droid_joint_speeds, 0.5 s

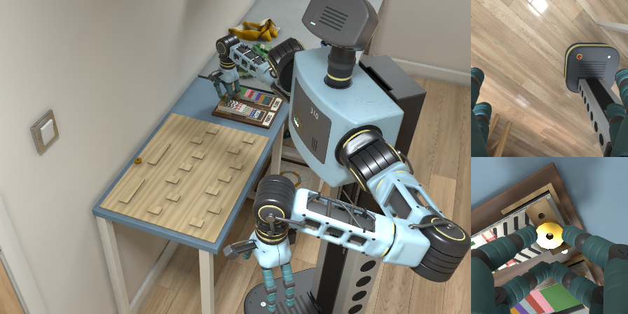R joints -25 28 72 81 33 -98 3, 93 -672 63, 1 0 -100, 36 -93 0, 18, tips 18 -17 130, 19 17 131, -19 6 127, -19 -6 127. L joints 151 79 -131 113 107 -105 122, 384 369 397, 0 0 -100, 0 -100 0, 112, tips 19 66 131, 19 -66 131, -19 -66 131, -19 66 131. Torso joints 789. Base. Camera 676 936 1288, -27 -69 -67, -94 35 2

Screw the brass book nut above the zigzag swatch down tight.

[0.49, -0.21, 0.24, 0.16, -0.61, -0.21, 1.81, 0.97, 0.000, 0.000, 0.000, 0.000, 0.000, 0.000, 0.000, 0.000, 0.000, 0.000, 0.000, 0.000, 0.00, 0.00, 0.00, 0.00, 0.00, 0.00, 0.00, 0.00, 0.000, 0.000, 0.000, 0.000, 0.000, 0.000, 0.000, 0.000, 0.000, 0.000, 0.000, 0.000, 0.000, 0.000, 0.000, 0.000]
